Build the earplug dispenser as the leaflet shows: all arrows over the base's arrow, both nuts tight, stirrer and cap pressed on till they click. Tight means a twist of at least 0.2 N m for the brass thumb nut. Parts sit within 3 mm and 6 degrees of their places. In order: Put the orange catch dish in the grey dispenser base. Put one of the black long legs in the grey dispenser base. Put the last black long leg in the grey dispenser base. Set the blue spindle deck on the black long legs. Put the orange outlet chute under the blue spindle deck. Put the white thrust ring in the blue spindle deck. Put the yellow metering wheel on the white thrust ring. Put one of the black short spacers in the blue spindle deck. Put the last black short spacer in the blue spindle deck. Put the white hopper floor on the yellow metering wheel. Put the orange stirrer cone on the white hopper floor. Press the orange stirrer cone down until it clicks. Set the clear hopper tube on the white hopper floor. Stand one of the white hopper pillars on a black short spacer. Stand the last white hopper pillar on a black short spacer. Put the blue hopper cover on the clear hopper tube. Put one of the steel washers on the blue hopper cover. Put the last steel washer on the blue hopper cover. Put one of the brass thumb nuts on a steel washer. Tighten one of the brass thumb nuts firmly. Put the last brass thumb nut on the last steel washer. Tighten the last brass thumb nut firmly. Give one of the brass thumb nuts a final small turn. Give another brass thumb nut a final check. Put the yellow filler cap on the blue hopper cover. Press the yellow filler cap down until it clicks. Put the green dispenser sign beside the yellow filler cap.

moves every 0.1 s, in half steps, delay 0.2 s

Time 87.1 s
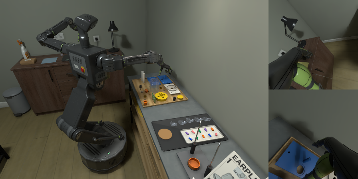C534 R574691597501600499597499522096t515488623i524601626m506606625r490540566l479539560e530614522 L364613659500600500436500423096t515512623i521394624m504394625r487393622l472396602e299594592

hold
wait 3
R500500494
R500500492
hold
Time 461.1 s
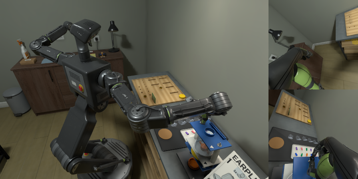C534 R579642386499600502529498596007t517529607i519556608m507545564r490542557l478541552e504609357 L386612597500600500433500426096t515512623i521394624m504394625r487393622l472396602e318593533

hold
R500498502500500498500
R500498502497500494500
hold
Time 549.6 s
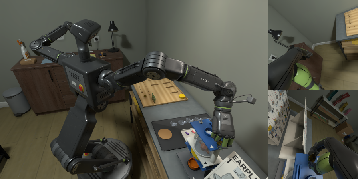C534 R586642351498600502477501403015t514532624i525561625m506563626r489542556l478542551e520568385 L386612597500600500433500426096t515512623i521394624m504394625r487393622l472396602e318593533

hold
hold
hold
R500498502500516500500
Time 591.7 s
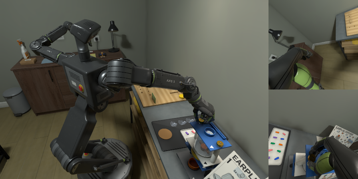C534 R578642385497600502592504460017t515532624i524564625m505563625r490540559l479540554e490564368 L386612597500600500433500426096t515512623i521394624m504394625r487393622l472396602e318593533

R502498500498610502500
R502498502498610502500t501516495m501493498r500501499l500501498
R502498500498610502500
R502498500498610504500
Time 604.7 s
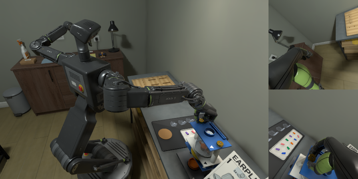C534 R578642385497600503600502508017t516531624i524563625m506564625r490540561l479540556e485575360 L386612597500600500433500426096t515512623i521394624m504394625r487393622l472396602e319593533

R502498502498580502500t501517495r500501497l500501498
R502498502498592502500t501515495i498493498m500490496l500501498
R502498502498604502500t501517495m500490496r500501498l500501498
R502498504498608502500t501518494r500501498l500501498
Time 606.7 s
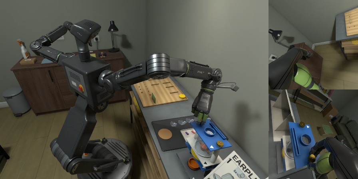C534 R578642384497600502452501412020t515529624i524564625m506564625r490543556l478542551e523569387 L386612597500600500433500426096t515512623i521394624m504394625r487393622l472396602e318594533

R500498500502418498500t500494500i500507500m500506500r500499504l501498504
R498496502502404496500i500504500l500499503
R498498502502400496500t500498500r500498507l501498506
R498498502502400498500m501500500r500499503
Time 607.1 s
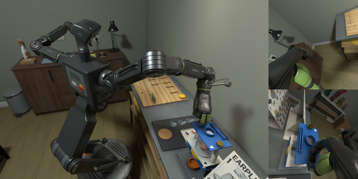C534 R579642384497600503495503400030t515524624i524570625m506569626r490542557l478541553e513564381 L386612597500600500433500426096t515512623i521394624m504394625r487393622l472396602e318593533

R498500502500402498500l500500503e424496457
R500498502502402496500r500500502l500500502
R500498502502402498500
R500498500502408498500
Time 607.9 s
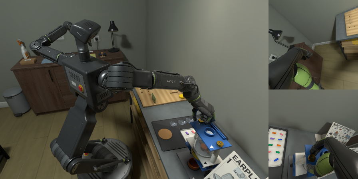C534 R578642385497600503598503481032t515523624i524570625m507570626r490541564l479539559e486574361 L386612597500600500433500426096t515512623i521394624m504394625r487393622l472396602e318594533

R502498500500420498500
R502500500500418498500
R502500502500412498500
R502500502502406498500
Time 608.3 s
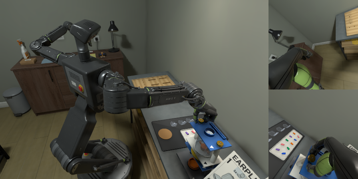C534 R578642385498600503589501545032t515523624i524570625m507570626r490541565l479539559e486592354 L386612597500600500433500426096t515512623i521394624m504394625r487393622l472396602e319594533

R502500502502402498500
R502500500500400498500
R502498500500400498500
R500498502500400498500
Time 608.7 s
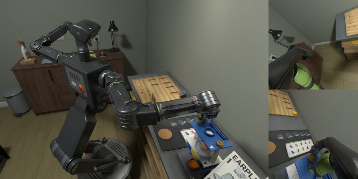C534 R579642385498600503546498589032t515523624i524570625m507570626r490541565l479539559e501604356 L386612597500600500433500426096t515512623i521394624m504394625r487393622l472396602e319594533

R500500502500426498500
R500500502500466500500
hold
hold
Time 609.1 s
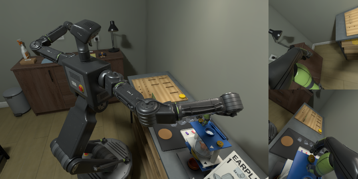C534 R579642385498600504487496599032t515523624i524570625m507570626r490541565l479539559e515606363 L386612597500600500433500426096t515512623i521394624m504394625r487393622l472396602e318594533

R498500502498500500500
R500500502
Rt500505500i500496500m500494500
R502498502498504500500
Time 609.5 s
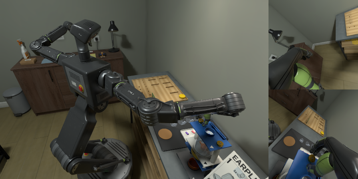C534 R578642385498600503486497599032t515523624i524570625m507570626r490541565l479539559e515606363 L386612596500600500433500426096t515512623i521394624m504394625r487393622l472396602e318594533

R500498502498510500500t500505500m500494500
R500498502500520500500t500505500i500496501
R500500502500536502500t500504500i500496500m500499499
R500500502498568502500t500504500i500495500
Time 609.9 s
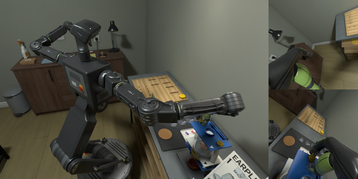C534 R579642385498600503494497600022t515529624i524566625m507565626r490541565l479539559e513606362 L386612597500600500433500426096t515512623i521394624m504394625r487393622l472396602e318594533

R498498502496596502500t501504499i500498499m500496499
R496498502498608502500t502511496i499495498m499493498r500500498l500500498
R498498502498608502500t503517494i498492497m499490497r500500497
R498498504498602502500t504518494i498491497l501500497
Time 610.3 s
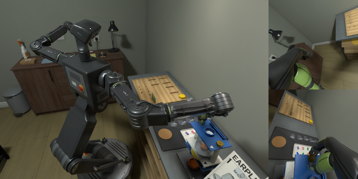C534 R579642384497600502545500589019t514530625i524564626m507564625r490541565l479539559e496602355 L386612596500600500433500426096t515512623i521394624m504394625r487393622l472396602e318594533

R498496504498594500500i499490497m500491496r500500497e442414505
R500496504498586500500r500500497l501501498
R500496504498580500500l500500498
R500496504498576500500r500500497l500500498
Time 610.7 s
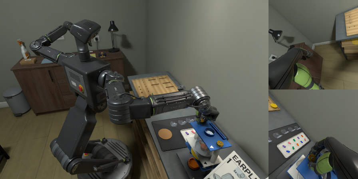C534 R578642384497600502596502529017t515531624i524564625m506562625r490540561l479540556e485585355 L386612597500600500433500426096t515512623i521394624m504394625r487393622l472396602e319593533

R500496504498576502500e517414551
R500496504498576502500m499492497r500501497l500501498e526440544
R500496504498580502500
R502496504498592502500
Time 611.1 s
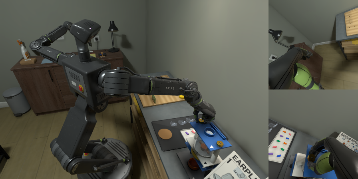C534 R578642384497600502596504473017t515531624i524564625m506562625r490541559l479540554e488568365 L386612597500600500433500426096t515512623i521394624m504394625r487393622l472396602e319593533

R502496504498604502500r500501498l500501498
R504496504498608502500
R504496504498610502500
R504496502498610504500
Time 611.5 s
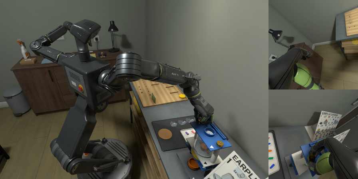C534 R578642384498600503561504421017t515531624i524564625m506562625r490542557l478541552e502561376 L386612597500600500433500426096t515512623i521394624m504394625r487393622l472396602e318593533

R504498502498608504500
R504496502498610504500
R504496500498602504500
R504498500500566502500
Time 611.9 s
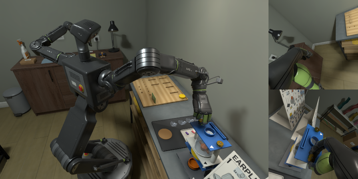C534 R578642385498600502485502401017t514531624i524563625m506562625r490542556l478542551e518565385 L386612597500600500433500426096t515512623i521394624m504394625r487393622l472396602e318593533

hold
R502496500500504500500
hold
hold
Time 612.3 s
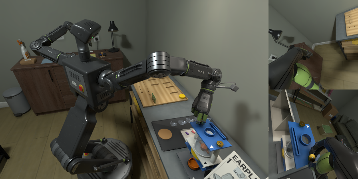C534 R578642385498600502448501414017t514531624i524563625m506562625r490542556l478542551e523569388 L386612597500600500433500426096t515512623i521394624m504394625r487393622l472396602e318593533

R502496500502498500500t503513496i498493498m500494498r500501500
R502496500502494500500t501505499i499498499m500498499
R502496500502488500500t500499500i500501500m500501500r500499500
R502496500500476500500t500497500i501503500m500503500r500499500
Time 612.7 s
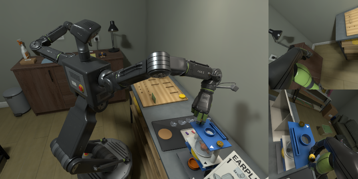C534 R578642385498600502449501414017t514531624i524564625m506562625r490542556l478542551e523568388 L386612597500600500433500426096t515512623i521394624m504394625r487393622l472396602e318593533

R502496500500446498500t500495500i501505500m500505500e469476487
R500498500502416498500t501494500i500506500m500507500r500500503l500499504
R498498502502402498500i499504500m501507500r500499504l500499503
R498498502502402498500m501503500r500499507l501498506
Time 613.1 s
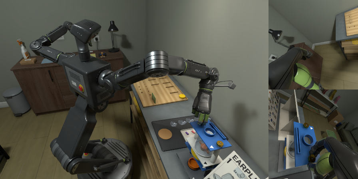C534 R579642384498600502477502403025t514527624i525568625m505566625r490541556l478542551e517564384 L386612597500600500433500426096t515512623i521394624m504394625r487393622l472396602e318593533

R498498502502402498500l500499503e425488455
R500500500502400498500l500500503
R500500500502400498500r500500502l500500502
R500498502502402496500r500500502
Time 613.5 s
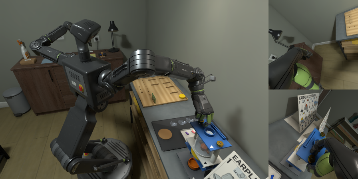C534 R578642385497600502549504413033t515523624i524570625m506571625r490540563l478540557e501562374 L386612597500600500433500426096t515512623i521394624m504394625r487393622l472396602e318593533

R500498502502408496500
R500500502502414498500r500500502l501500501
R502500500502420498500
R502498500502422498500
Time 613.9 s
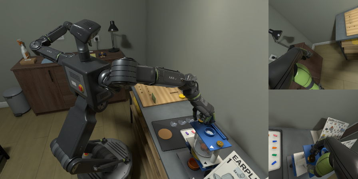C534 R578642385498600503594503466033t515523624i524570625m506571625r490540565l478539558e488569364 L386612597500600500433500426096t515512623i521394624m504394625r487393622l472396602e318593533

R502498500500422498500
R502500500500420498500
R502500500500418498500
R502500502500412498500
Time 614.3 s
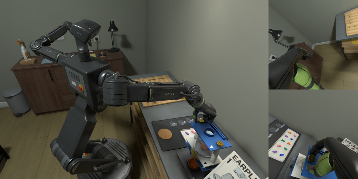C534 R578642385497600503597502523033t515523624i524570625m506571625r490540566l479540559e485587355 L386612597500600500433500426096t515512623i521394624m504394625r487393622l472396602e319593533

R502500502502404498500
R502500502502402498500
R502500502502400496500
R500498502500400496500
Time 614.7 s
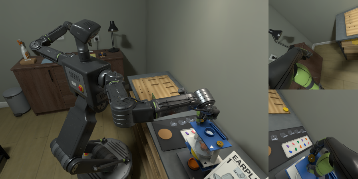C534 R579642385497600503562499579033t515523624i524570625m506571625r490540566l479540559e496602354 L386612597500600500433500426096t515512623i521394624m504394625r487393622l472396602e319593533

R500498500500400498500
R500500500500426500500
R500500502498466500500
hold
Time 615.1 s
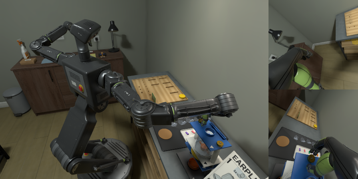C534 R579642385498600504490496599033t515523624i524570625m506571625r490540566l479540559e514606363 L386612597500600500433500426096t515512623i521394624m504394625r487393622l472396602e318593533

hold
hold
hold
R502500502500504500500t500505500i500496500m500495500
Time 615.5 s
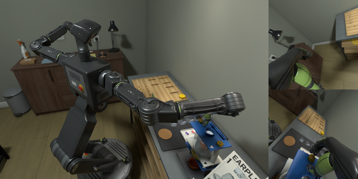C534 R579642384498600503486497599033t515523624i524570625m506571625r490540566l479540559e515606363 L386612596500600500433500426096t515512623i521394624m504394625r487393622l472396602e318593533

R502500502500508500500
R500498502500518502500i500496500m500495500
R498498502498532502500t500504500i500496500m500495500
R498498502498556502500t500504500i500496500m500495500
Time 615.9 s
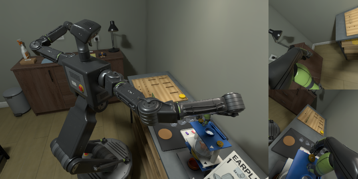C534 R579642385498600503491497600025t515527624i524567625m506566625r490540566l479540559e513606362 L386612597500600500433500426096t515512623i521394624m504394625r487393622l472396602e318593533

R498498502498578502500t500504500i500496500m499500500
R498498500498588502500t501500500i500501500m500499499
R498498500498590500500t502511497i499496499m500494498r500500499
R500498502498590500500t503521492i498490496m500488495r500500497l500500497
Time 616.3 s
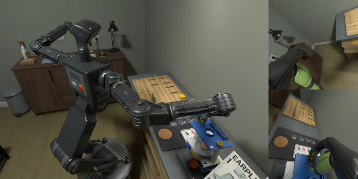C534 R578642385497600502536499593020t514529625i524564625m506565626r490540566l479540559e499603355 L386612597500600500433500426096t515512623i521394624m504394625r487393622l472396602e318593533

R500498504498590502500t503528489i498485495m499484493
R500498504498588502500r500500497e450418507
R502498502498586500500r500500497l501500498
R502498502498582500500t502524491i498489497m499486495l501501498
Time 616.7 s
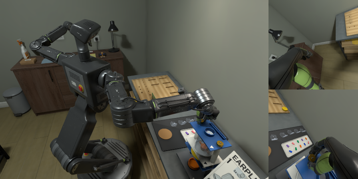C534 R578642385497600502590502544017t515532624i524563625m506564625r491540563l479540556e486591354 L386612597500600500433500426096t515512623i521394624m504394625r487393622l472396602e319593533

R502498502498578502500t503527489i498488496m499485494r500500497l500501498
R502498502498578502500t503524491i498489497m500486495r500500497l500500498
R502498500500580502500t502519493i498492497m500489495l500500498e526444542
R502498500500580502500r499501497l500501498e533476527
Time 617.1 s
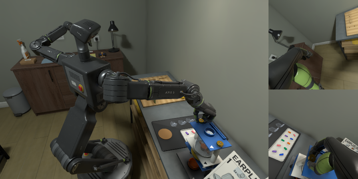C534 R578642385497600502600503494017t515531624i524563625m505563625r491540560l479541554e487569364 L386612597500600500433500426096t515512623i521394624m504394625r487393622l472396602e318593533

R502498500498584502500l500501498
R502498500498588502500
R502498502498590502500i499492498m500489496r500501499l500501499
R502498502498590502500t501522492i499491497m500488495
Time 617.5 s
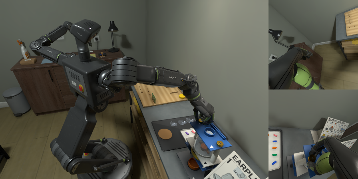C534 R578642385497600502578504438017t515531624i523563625m506563625r490541557l479541552e496563371 L386612597500600500433500426096t515512623i521394624m504394625r487393622l472396602e318593533

R502498500498590502500t501519494i499492498m500489496r500502499
R500498500500590502500
R500498500500588502500t502521493m499488495
R500498500498588504500t503520493i499493498m499489495e560514545
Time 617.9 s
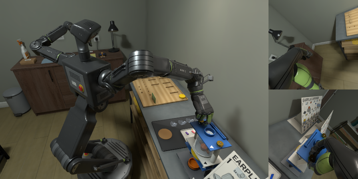C534 R579642385498600502522503402017t514531624i523562625m507564625r490542556l478542551e511564380 L386612597500600500433500426096t515512623i521394624m504394625r487393622l472396602e318593533

R500498502498588504500
R500498502498574502500i499494498
R498498502500540502500
hold
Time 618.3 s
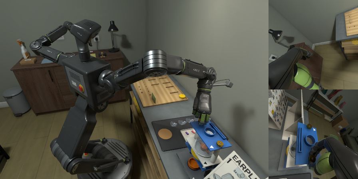C534 R579642384498600502453501412017t513531624i524561625m507565626r490543556l478542551e523568388 L386612597500600500433500426096t515512623i521394624m504394625r487393622l472396602e318593533

Rt505522492i498492497m499486494
Rt506524491i498491497m499484493
R498498502500504500500t507533485i498486495m498480491
R498498502500518500500t507536483i498484494m498479490
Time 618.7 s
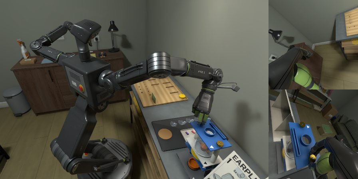C534 R579642384497600502448501414016t513531624i523561625m507564626r490543556l478542551e524569388 L386612597500600500433500426096t515512623i521394624m504394625r487393622l472396602e318593533

R498498502500522500500t507537482i497483493m498478489
R498498504500514500500t506537482m499478489
hold
hold
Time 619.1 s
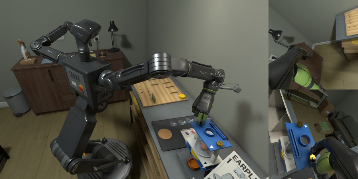C534 R579642384498600502438500421015t515532624i523561625m503563625r490543556l478542551e525570389 L386612597500600500433500426096t515512623i521394624m504394625r487393622l472396602e318593533

Rt504532485m505486493
R498498500500506500500t504535482i497480492m505485492e503494510
R498498500500520500500t503535482e510492521
R500498500500526500500t501532485i497482493m503485493e514496525
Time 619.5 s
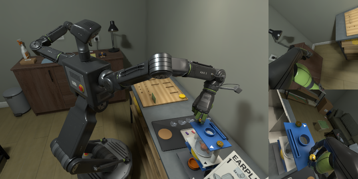C534 R579642385498600503437500423013t517533624i524563625m503559624r490543556l478542551e526570390 L386612597500600500433500426096t515512623i521394624m504394625r487393622l472396602e318593533

R500498500500516502500t502535482i496480492m503484492
R500498500i495480492m502482491
hold
hold
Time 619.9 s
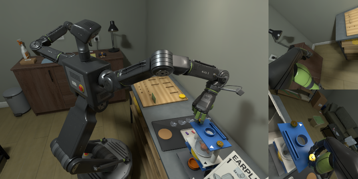C534 R579642385497600503428500431013t515533624i527562625m505561625r490543556l478542551e528569393 L386612597500600500433500426096t515512623i521394624m504394625r487393622l472396602e318594533

R500498500500498500500t502522492i497488496m502488495
R498498500500494498500t501504499i501498499m501497499e497488506
R498498498500488498500t501498500i502502500m501502500e492484505
R498498498500476498500t500497500i501504500m501504500
